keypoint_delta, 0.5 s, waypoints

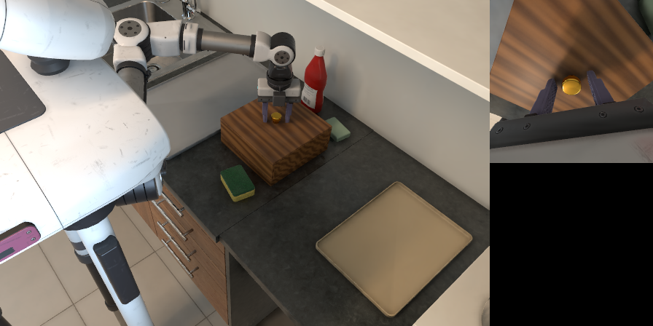R 97 839 923, 0 100 -1, 100 0 -1, 52. Base. Camera 951, 1 75 67, 100 -1 0

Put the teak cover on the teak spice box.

R499455489501501500501501500
